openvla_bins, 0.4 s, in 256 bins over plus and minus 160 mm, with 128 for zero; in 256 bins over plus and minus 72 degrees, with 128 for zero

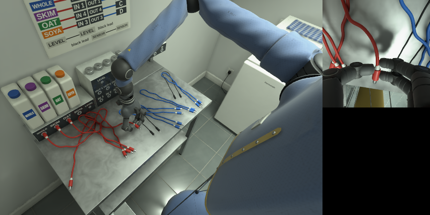R -140 100 993, 8 73 68, 57 -59 57, 7, tips 0 -15 156, 15 14 159, -15 16 160. Base. Camera 898, 10 -63 -77

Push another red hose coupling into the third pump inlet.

122 99 130 117 166 168 0 128 128 128 128 128 128 128 128 128 128 128 128
